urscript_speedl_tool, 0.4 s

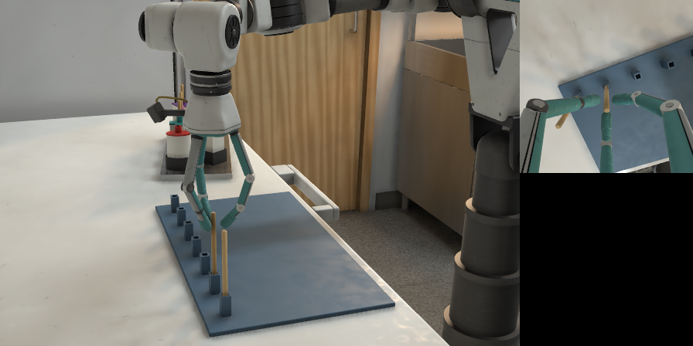R -69 429 970, 0 100 0, 55 0 84, 20, tips 0 -16 200, 14 8 200, -14 8 200. Base. Camera 1425, 0 34 94, 100 0 0

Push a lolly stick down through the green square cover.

speedl(in_tool([0.000, -0.002, 0.000, 0.00, 0.00, 0.00]), a=5)
rq_move(250)
set_thumb([0.000, 0.020, 0.000])
set_index([-0.021, -0.013, 0.000])
set_middle([0.023, -0.012, 0.000])
set_base([0.000, 0.000, 0.000])
